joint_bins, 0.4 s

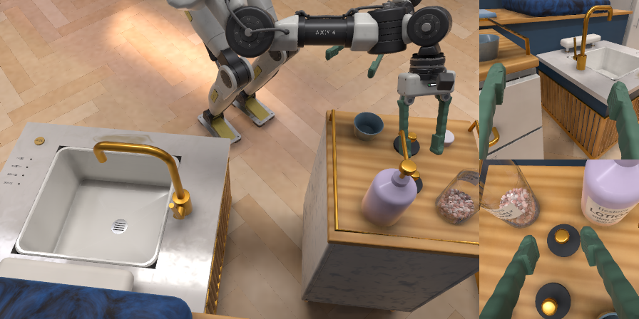R joints 88 -1 -53 67 23 -93 -127, 808 -108 509, 52 -32 -79, -53 -85 -1, 52. L joints 67 45 -76 95 -6 32 -153, 485 47 433, 15 -99 -7, -98 -14 -14, 124. Torso joints 269. Camera 943 -703 1191, -44 34 -83, 62 78 -1

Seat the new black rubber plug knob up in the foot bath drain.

125 126 131 118 125 139 129 108 128 128 128 128 128 128 128 255 128
